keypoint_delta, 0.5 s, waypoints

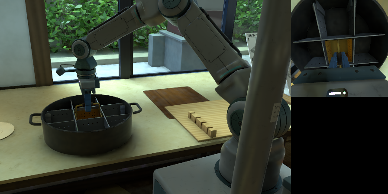R -205 429 947, 0 100 0, -32 -1 95, 13. Camera 535, 1 37 93, 100 -2 0

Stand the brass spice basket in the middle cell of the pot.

R500498500514501461488500537
